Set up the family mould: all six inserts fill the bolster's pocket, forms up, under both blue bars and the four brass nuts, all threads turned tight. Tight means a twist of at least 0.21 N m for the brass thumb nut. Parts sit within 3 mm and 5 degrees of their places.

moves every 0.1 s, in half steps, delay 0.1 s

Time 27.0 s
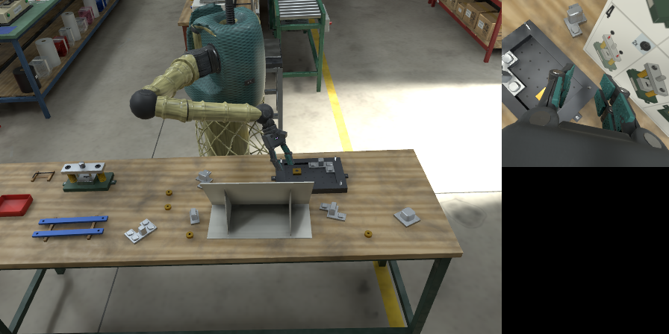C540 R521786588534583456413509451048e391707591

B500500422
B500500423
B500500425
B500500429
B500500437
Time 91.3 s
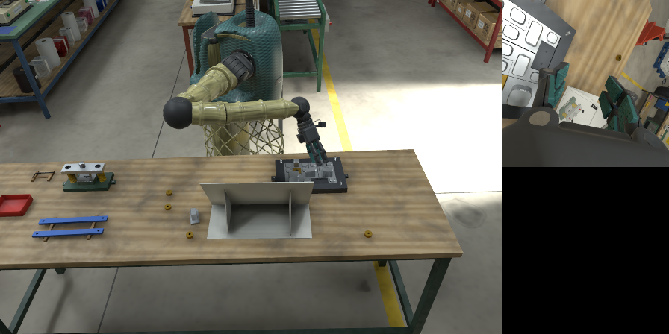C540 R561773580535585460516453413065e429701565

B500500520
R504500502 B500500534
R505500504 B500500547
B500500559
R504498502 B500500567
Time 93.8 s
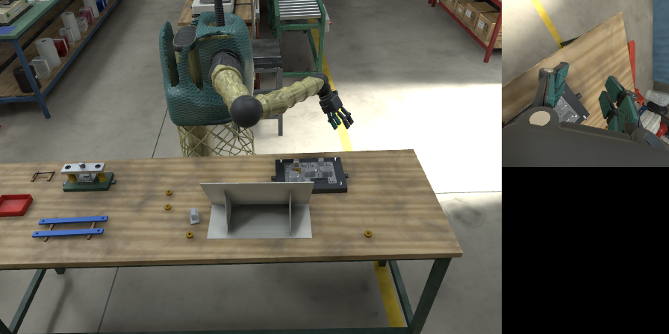C540 R587774643550585484558453434065e478701563

B436500501
B440500501
B446500501
B454500500
R503500501 B462500500
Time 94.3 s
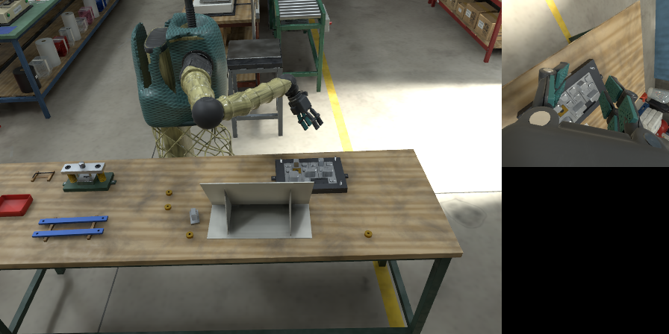C540 R558773644550585484558453434065e453701563

B473500500
B484500500
B493500499
B499500493
B501500483
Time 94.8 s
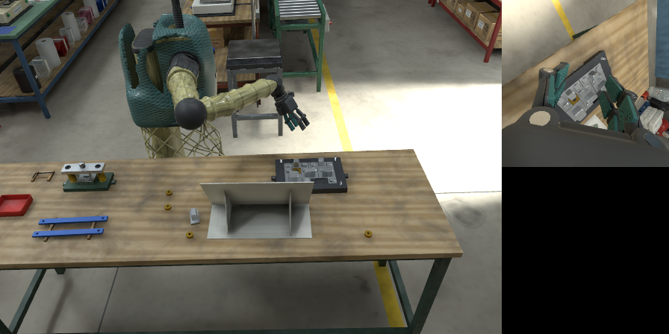C540 R545773643550585484558453434065e439701562

B501500471
R494498499 B500500460
B500500450
R497498499 B501500441
B501500433
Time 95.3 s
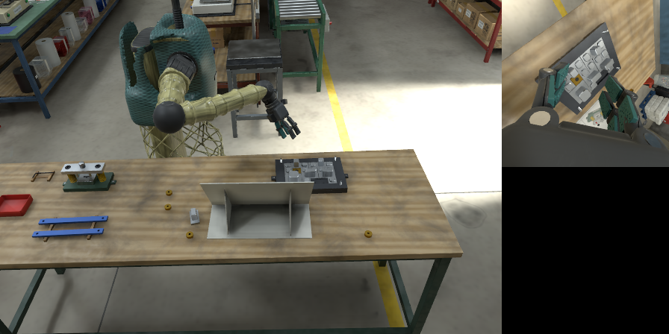C540 R531773625548585478550453427065e417702558

B500500427
B500500423
R496498500 B500500421
B500500421
B500500423
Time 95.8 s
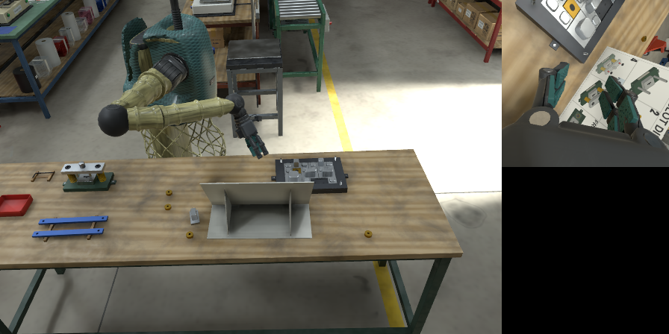C540 R490773589539585464526453416065e354703560

B500500426
B500500431
B499500438
R504500502 B499500446
B500500457
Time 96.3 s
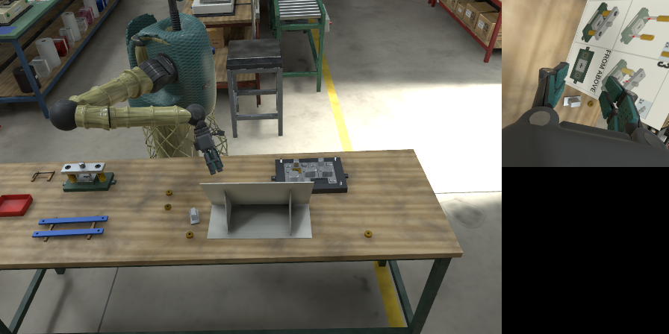C540 R451773570530585456505453412065e317703572

R506500501 B500500467
R506500501 B500500478
B500500489
R504498502
hold
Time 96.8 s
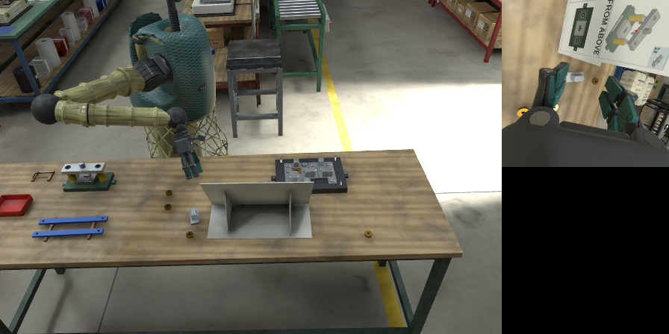C540 R432773565525585453495453412065e300702581

hold
hold
hold
R496504479508496497500
R491510456516490495500
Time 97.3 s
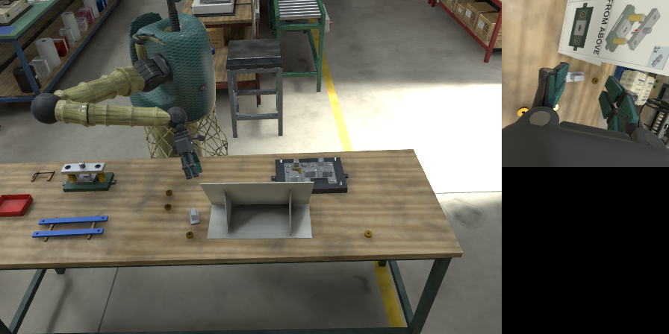C540 R432773565524585453495453412065e300701581

R483532433530480488500
R479552423543472482500
R483568437547470477500
R491576460543470474500
R498574478537476476500
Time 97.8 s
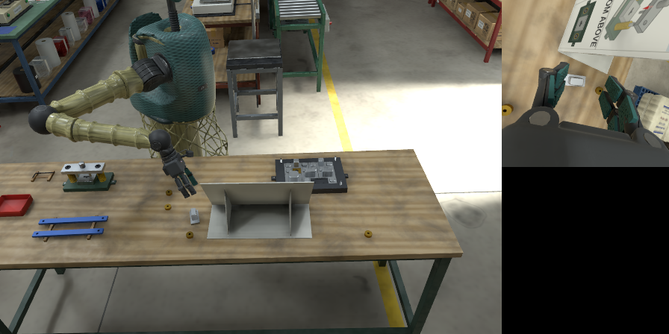C540 R428786548544590491512485402065e288719587

R498562489526484481500
R499544498516490487500
R500522504
hold
R502498503500500500500
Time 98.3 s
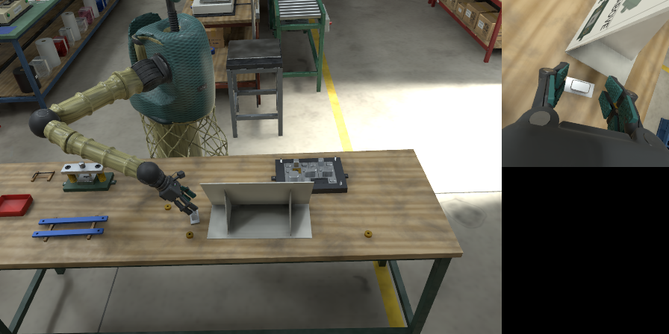C540 R427798546554583512522500402065e290720586

hold
R502500503
R507508503
R514524503
R518536505
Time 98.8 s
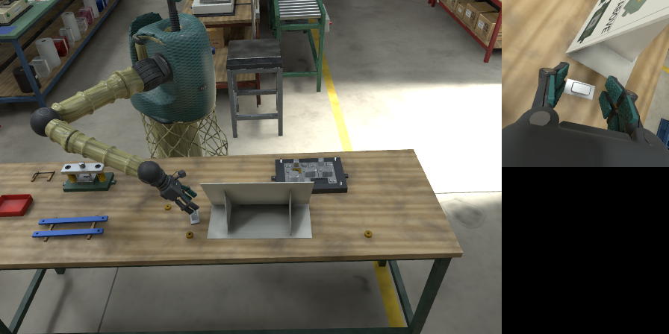C540 R429799547554583512522500402065e292718585

R512542504
R507540503
R502532503500502500500
R504520502
R501510502
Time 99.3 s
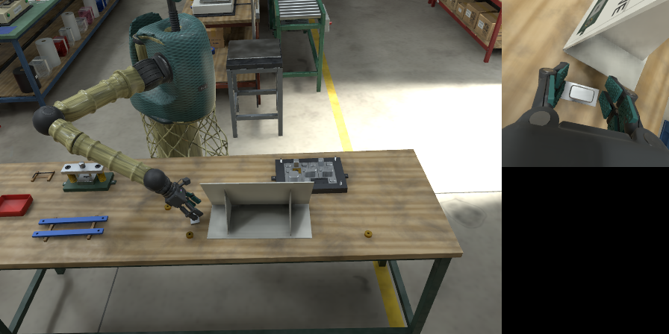C540 R431809547554583512521501402065e296715582

hold
R501498502498500501460
R501498502498500501460
R500498500500500500460
R498498501500500500460
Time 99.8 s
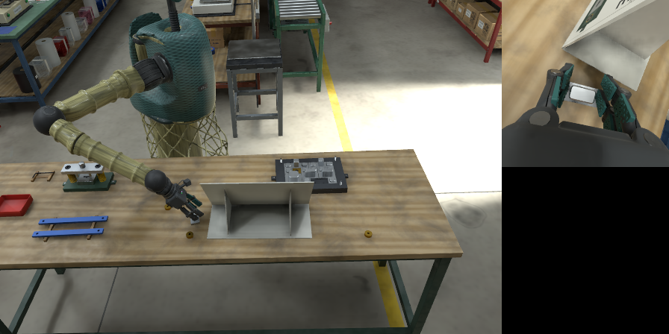C540 R431810547554583512521500402043e297715581

R498498501500500500490
R501498502500500500490
R503498501500500500490
hold
hold
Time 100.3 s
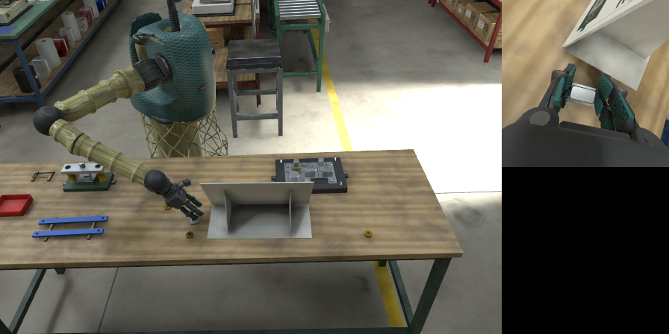C540 R431810547554583512521500402042e297715581

hold
hold
R499474503
R499444503498502501500
R501412502492508505500
R505392504486514511500
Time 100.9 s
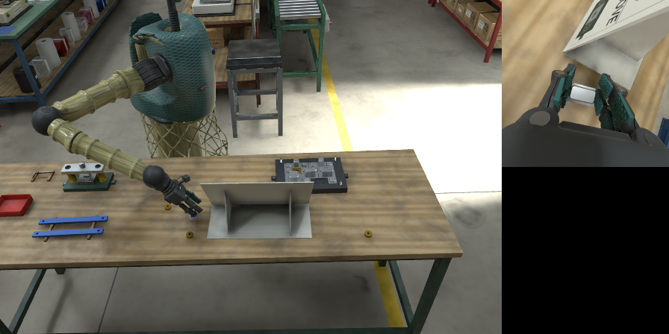C540 R431802547554584510520499402042e294716583

R506380506474522519500
R507376507461528525500
R509370511454534525500
R513370516455536522500
R519372521461534513500
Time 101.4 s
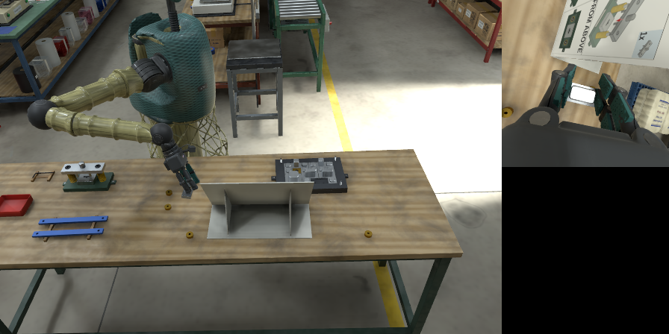C540 R432767549533589468496467406042e295704584

R523374528472532504500
R527380535488530496500
R533384540501526487500e534432502
R543392551510524482500e536456496
R554398561513524480500e543450496
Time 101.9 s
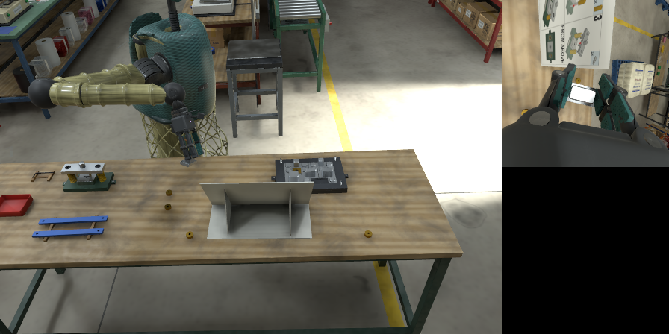C540 R440735559527584452469460413042e304685584

R568414568515524479500
R579428575517526475500
R592454579520528473500
R599478576522528471500
R607504566523530473500
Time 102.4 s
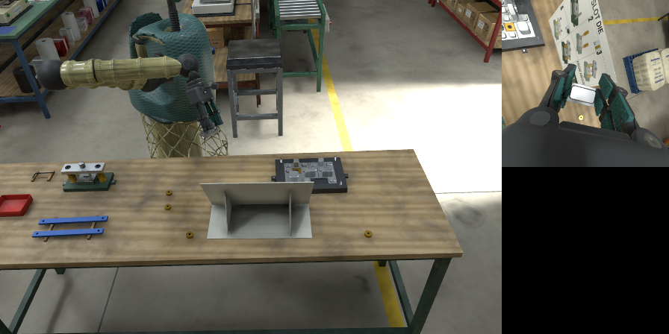C540 R459720576534584457444481419042e317669584

R611524557523530473500e604458488
R615540549524528475500
R613552541523526476500
R612558533521526477500e615476494
R609562529522524479500e614486495
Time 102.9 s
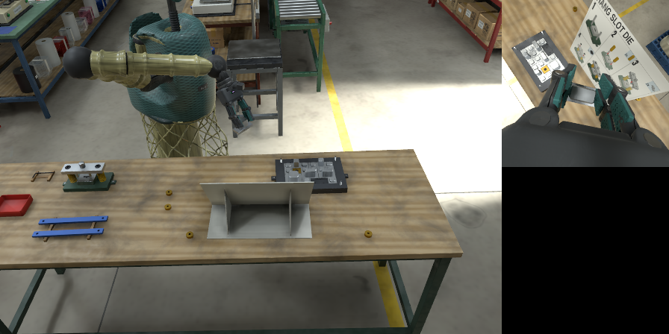C540 R491731589543583464422514439042e352655582

R612564525520524480500e616502492
R608568520520522483500
R606572517518520484500
R604572514516520487500
R601572513511522495500
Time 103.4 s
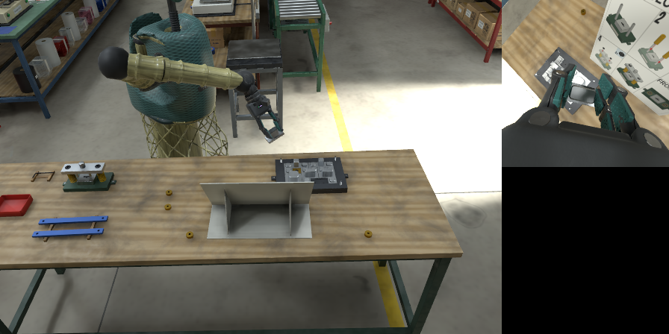C540 R520749594547582469415534460042e384659580

R604576514508524505500
R601576513501526516500
R596576509494526523500
R592574510489526526500
R588574510485526529500
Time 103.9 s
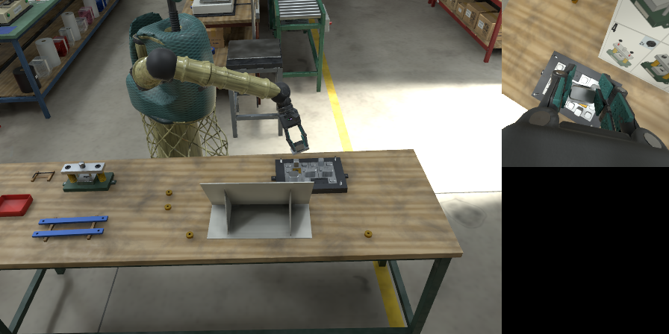C540 R543767595529587461405523480042e417664587

R585578509482524528500
R584586508482522524500
R568582509485518517500
R542570506490512507500
R518544505494504502500
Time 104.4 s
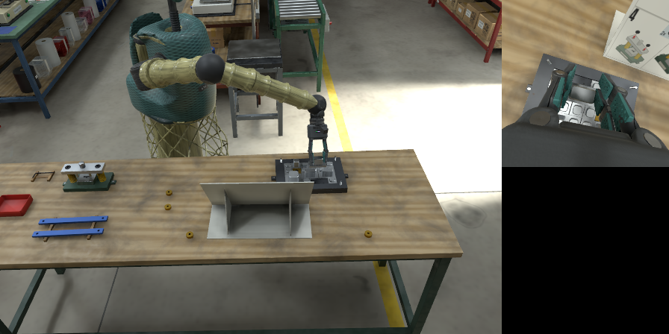C540 R564790597500584446400500499042e459683609

R504518502
R501502502500500500500
R501500502
hold
R497500499
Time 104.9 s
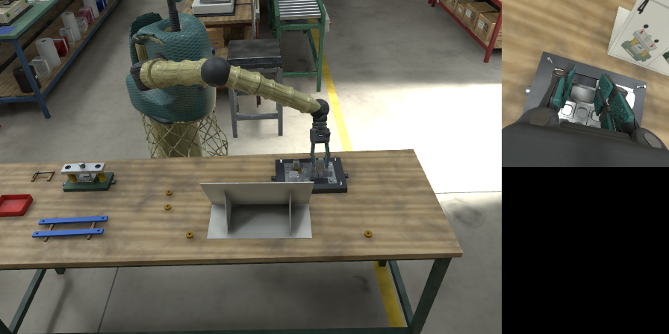C540 R565792597500583445400500500042e461685610

R497498495
R499500477
R500508460
R499524462
R499536477
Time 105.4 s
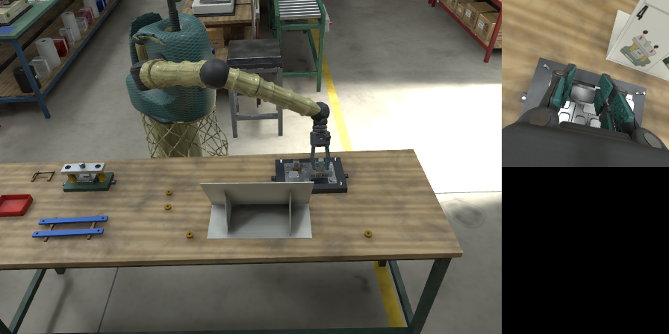C540 R565793591500583445400500500042e460686608

R499534491
R500524500
R499512503
hold
hold
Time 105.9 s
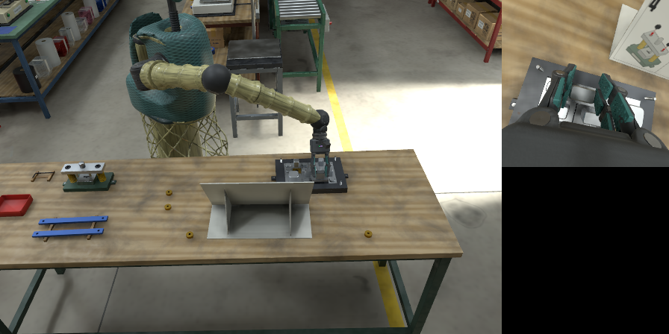C540 R565800589500583445400500500042e461691607

hold
R500502500
R500506500
R501508502
R501508502
R501510502
R500510500
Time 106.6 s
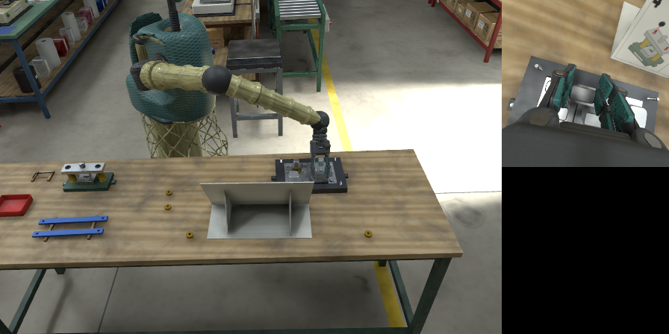C540 R565803590500583445400500500042e462693607

R500510500
R500508500
R500508500
R500506500
hold
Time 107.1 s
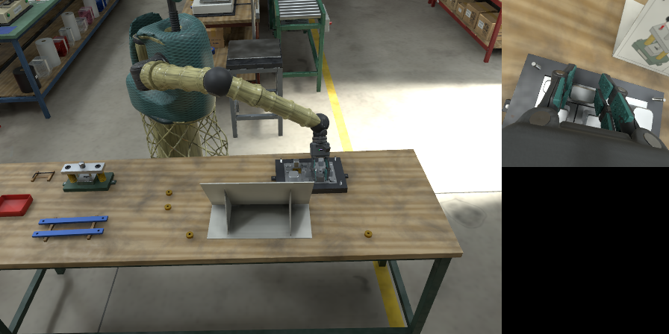C540 R565805589500583445400500500042e462695607

R498500501
hold
hold
hold
R500500500500500500510
hold
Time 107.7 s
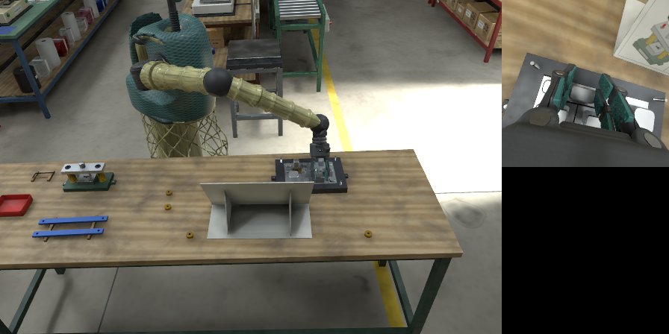C540 R565806589500583445400500500042e462695607

hold
hold
hold
hold
R500474500
R494450502
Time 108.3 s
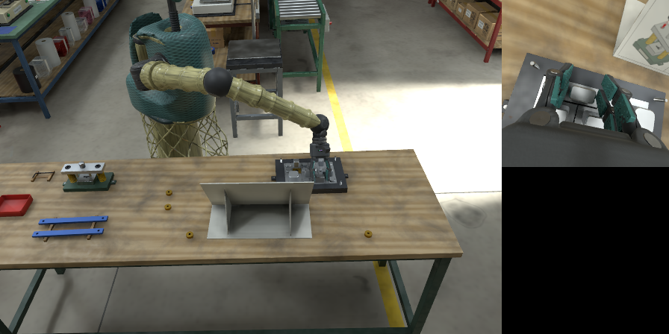C540 R565806589500583445400500499053e462695607

R464440500501502494500
R428450499502504489495
R401462498506508484500
R382474498507510481500
R376482497509510477500
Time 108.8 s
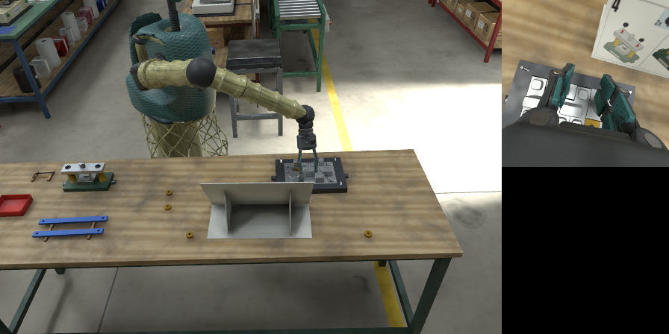C540 R548793589506584447401510504048e449680599

R375486498511512476500
R375488498513514475500
R375490498513512475500
R372492497513514475500e350492438
R372492497514514474500e343506442
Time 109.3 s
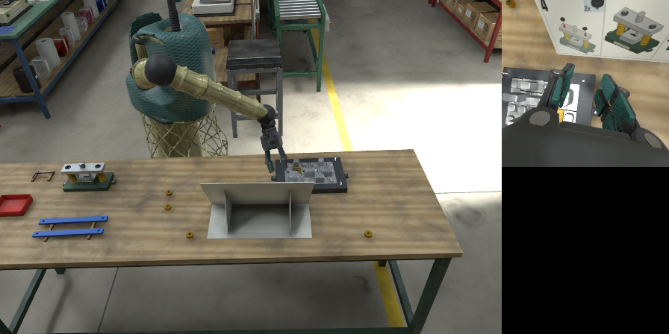C540 R515789588521586453406532515048e415668584

R374492496513512475500
R374494496512512478500
R375494498511510481500
R383494500511508484500
R405496500508506487500
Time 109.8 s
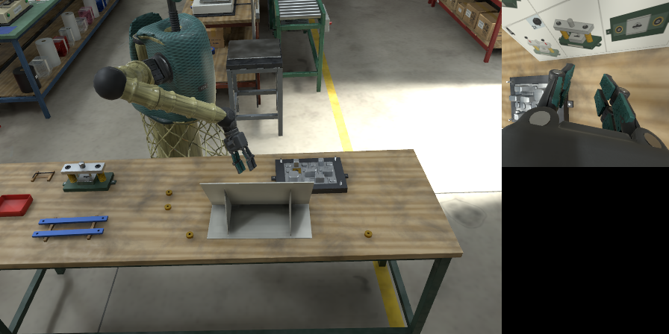C540 R478787588536584460418550530048e363675571

R432498499506504494500
R468500499
R491500501
hold
R500500500500502500500
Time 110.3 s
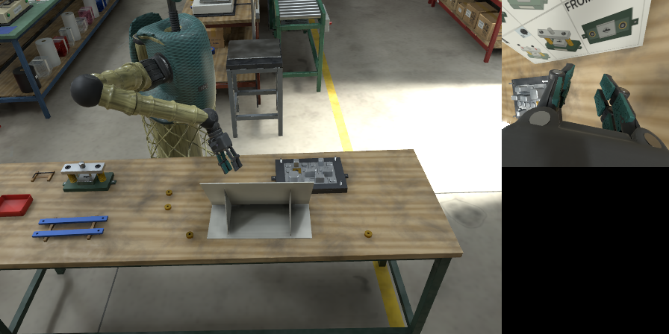C540 R469786588538584462420551533048e350678570

hold
hold
R503500501 B500500499
B500500493
B500500483
